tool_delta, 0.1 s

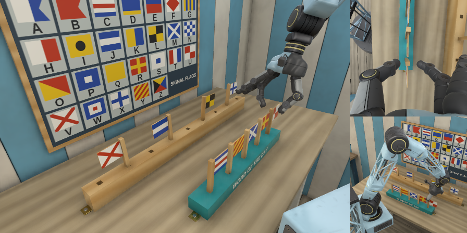R 328 321 691, -29 94 -19, -71 -8 70, 42, tips 0 -34 176, 30 123 159, 0 32 178, -30 124 158. Base. Camera 476, -2 46 89, 100 4 0

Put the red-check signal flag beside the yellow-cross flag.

R503506459500500500517t500491500i500501499m500508500r500501500 B500500500
